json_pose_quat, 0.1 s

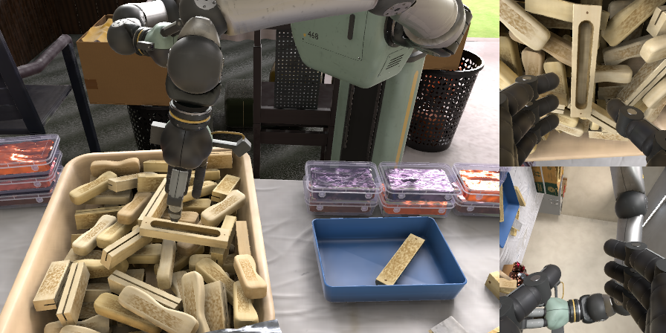R 508 -18 308, -24 97 6, -21 -12 97, 42, tips 0 -31 145, 23 29 147, 0 29 146, -23 29 146. L 721 186 172, 15 -11 -98, 71 70 3, 46, tips 0 33 145, 23 -31 146, 0 -31 146, -23 -31 146. Camera 1017 690 640, -54 -61 -57, -75 66 0
{"right": {"position": [0.508, -0.018, 0.308], "rotation": [0.001, 0.161, -0.665, -0.729], "gripper": 0.042, "thumb": [0.000, -0.031, 0.145], "index": [0.023, 0.029, 0.147], "middle": [0.000, 0.029, 0.146], "ring": [-0.023, 0.029, 0.146]}, "left": {"position": [0.721, 0.186, 0.172], "rotation": [0.088, 0.385, 0.919, -0.021], "gripper": 0.046, "thumb": [0.000, 0.033, 0.145], "index": [0.023, -0.031, 0.146], "middle": [0.000, -0.031, 0.146], "ring": [-0.023, -0.031, 0.146]}}

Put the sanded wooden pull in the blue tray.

{"right": {"index": [0.023, 0.029, 0.146], "ring": [-0.023, 0.028, 0.146]}, "left": {"position": [0.723, 0.184, 0.160], "rotation": [0.086, 0.381, 0.920, -0.025]}}
